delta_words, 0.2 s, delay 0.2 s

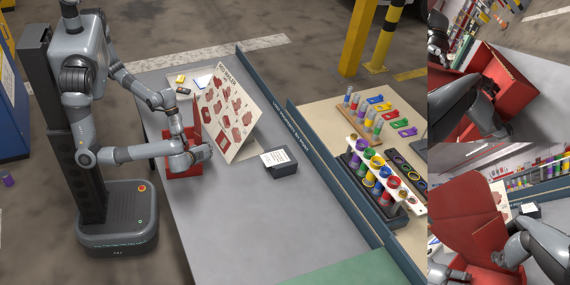R -65 1209 1165, -15 58 80, 98 0 19, 15, tips 17 31 122, 25 62 124, 6 63 123, -14 66 120. L -164 1328 1323, 26 96 10, -18 -6 98, 70, tips 16 -2 123, 27 -87 125, 6 -90 125, -16 -84 121. Base. Camera 1353, 0 71 70, 100 0 0

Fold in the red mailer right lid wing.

R right 1 down 2 near 24 tipaway 0 open 30t500481501i502514501m500514501r499511501 L down 11 away 3 tipaway 2 close 1t501498500i500499500m500500500r500500500 B500500500
